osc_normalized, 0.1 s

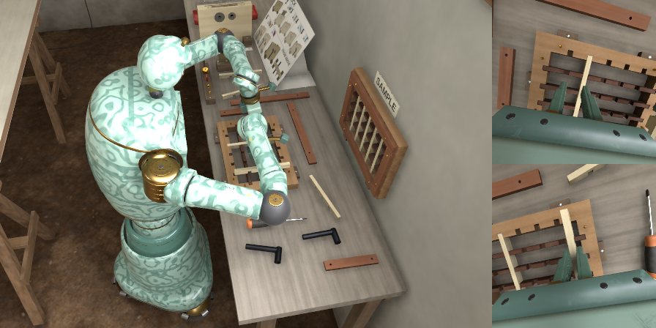R 431 -84 84, 29 0 -96, 0 -100 -1, 11. L 436 117 99, 22 -1 -98, -1 -100 1, 27. Base. Camera 178 -981 1196, 12 63 -76, 98 -18 1

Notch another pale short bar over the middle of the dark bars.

[0.000, 0.027, -0.045, 0.000, 0.000, 0.000, 1.00, 0.010, 0.148, 0.000, 0.014, -0.012, -0.001, 0.51, 0.000, 0.000, 0.000]
